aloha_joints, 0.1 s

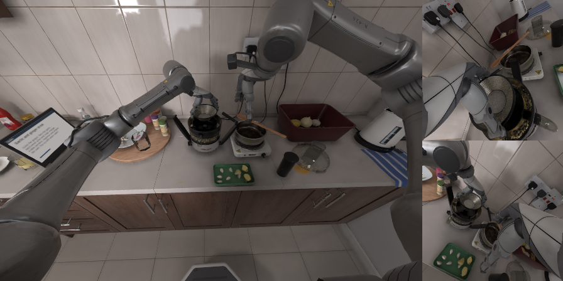R joints 87 60 -48 114 -106 100 -112, 547 -130 362, 0 0 -100, 100 0 0, 104, tips 9 -10 133, 25 112 135, 7 113 135, -11 113 131. L joints 70 29 -45 86 70 -73 4, 739 -6 223, 1 -2 -100, -54 84 -2, 104, tips 8 18 129, 25 -118 131, 6 -117 133, -11 -118 129. Torso joints 795. Base. Head -3 43. Camera 140 -5 599, 73 -4 -68, -5 -100 0
[1.223, 0.515, -0.777, 1.502, 1.218, -1.280, 0.062, 1.00, 0.008, 0.018, 0.129, 0.025, -0.118, 0.131, 0.006, -0.117, 0.133, -0.011, -0.118, 0.129, 1.517, 1.043, -0.832, 1.992, -1.850, 1.737, -1.947, 1.00, 0.009, -0.010, 0.133, 0.025, 0.112, 0.135, 0.007, 0.113, 0.135, -0.011, 0.113, 0.131, 0.795, 0.000, 0.000, 0.000, -0.051, 0.749]

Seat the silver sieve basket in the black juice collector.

[1.223, 0.516, -0.776, 1.503, 1.217, -1.279, 0.061, 1.00, 0.004, 0.006, 0.131, 0.023, -0.106, 0.135, 0.007, -0.109, 0.133, -0.010, -0.111, 0.131, 1.517, 1.043, -0.832, 1.991, -1.851, 1.737, -1.947, 1.00, 0.009, -0.010, 0.133, 0.025, 0.112, 0.135, 0.007, 0.113, 0.135, -0.011, 0.113, 0.131, 0.795, 0.000, 0.000, 0.000, -0.051, 0.749]
